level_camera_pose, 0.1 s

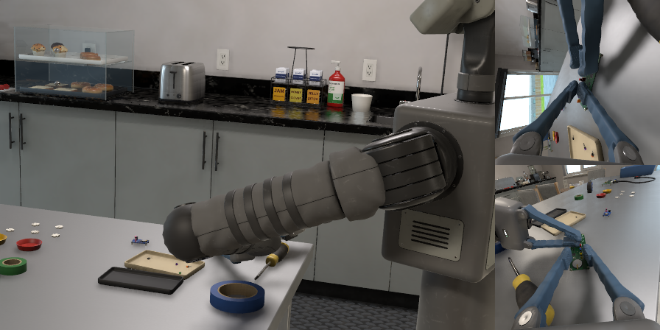R 8 590 1723, -86 32 -39, -42 0 91, 24. L -41 590 1699, -37 40 84, 16 92 -37, 0. Camera 615, 1 22 97, 100 -5 0
R502648681414532461458500591024 L490647675463540584516592463000

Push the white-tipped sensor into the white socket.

R502650681414533461459500591024 L489647675463542583517591462015
